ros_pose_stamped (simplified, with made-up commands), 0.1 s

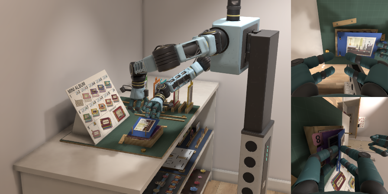R 401 181 910, -14 92 -38, -6 37 93, 3, tips 19 -10 130, 19 8 130, -19 9 130, -19 -11 131. L 379 332 988, 0 0 -100, 16 -99 0, 21, tips 19 18 109, 19 -19 109, -19 -18 109, -19 19 109. Base. Camera -546 1863 1669, 48 -82 -32, -87 -50 0
right_pose: {position: {x: 0.4013, y: 0.1806, z: 0.9103}, orientation: {x: 0.063, y: -0.828, z: -0.556, w: 0.039}}
right_gripper: {position: 0.0026}
right_thumb: {thumb_x: 0.0186, thumb_y: -0.0104, thumb_z: 0.1300}
right_index: {index_x: 0.0186, index_y: 0.0084, index_z: 0.1296}
right_middle: {middle_x: -0.0186, middle_y: 0.0085, middle_z: 0.1301}
right_ring: {ring_x: -0.0186, ring_y: -0.0105, ring_z: 0.1308}
left_pose: {position: {x: 0.3790, y: 0.3323, z: 0.9881}, orientation: {x: 0.997, y: 0.079, z: -0.001, w: 0.002}}
left_gripper: {position: 0.0208}
left_thumb: {thumb_x: 0.0186, thumb_y: 0.0182, thumb_z: 0.1092}
left_index: {index_x: 0.0186, index_y: -0.0188, index_z: 0.1094}
left_middle: {middle_x: -0.0186, middle_y: -0.0179, middle_z: 0.1088}
left_ring: {ring_x: -0.0186, ring_y: 0.0185, ring_z: 0.1091}
base: {forward: 0.0000, left: 0.0000, turn_left: 0.000}

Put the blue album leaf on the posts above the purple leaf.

right_pose: {position: {x: 0.4046, y: 0.1600, z: 0.9054}, orientation: {x: 0.064, y: -0.829, z: -0.554, w: 0.040}}
right_gripper: {position: 0.0037}
right_thumb: {thumb_x: 0.0186, thumb_y: -0.0104, thumb_z: 0.1299}
right_index: {index_x: 0.0186, index_y: 0.0100, index_z: 0.1295}
right_middle: {middle_x: -0.0186, middle_y: 0.0105, middle_z: 0.1311}
right_ring: {ring_x: -0.0186, ring_y: -0.0115, ring_z: 0.1308}
left_pose: {position: {x: 0.3791, y: 0.3323, z: 0.9881}, orientation: {x: 0.997, y: 0.079, z: -0.001, w: 0.001}}
left_thumb: {thumb_x: 0.0186, thumb_y: 0.0181, thumb_z: 0.1093}
left_index: {index_x: 0.0186, index_y: -0.0184, index_z: 0.1092}
left_middle: {middle_x: -0.0186, middle_y: -0.0181, middle_z: 0.1090}
left_ring: {ring_x: -0.0186, ring_y: 0.0184, ring_z: 0.1092}
base: {forward: 0.0000, left: -0.0002, turn_left: -0.001}
